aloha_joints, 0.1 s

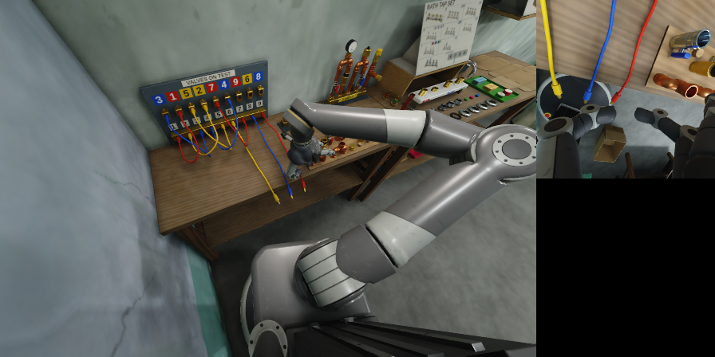R joints 73 62 102 132 -105 106 86, 446 -46 85, 8 -20 -98, 52 -83 21, 27, tips 0 -26 157, 30 124 157, 0 24 160, -30 125 157. Torso joints 634. Base. Camera 11 148 691, 56 -6 -83, -11 -99 0
[1.267, 1.081, 1.775, 2.307, -1.828, 1.844, 1.499, 0.18, 0.000, -0.026, 0.157, 0.030, 0.124, 0.157, 0.000, 0.024, 0.160, -0.030, 0.125, 0.157, 0.634, 0.000, 0.000, 0.000]

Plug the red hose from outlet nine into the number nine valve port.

[1.307, 1.119, 1.773, 2.365, -1.836, 1.853, 1.727, 0.18, 0.000, -0.026, 0.157, 0.030, 0.124, 0.158, 0.000, 0.024, 0.160, -0.030, 0.125, 0.156, 0.634, 0.000, 0.000, 0.000]
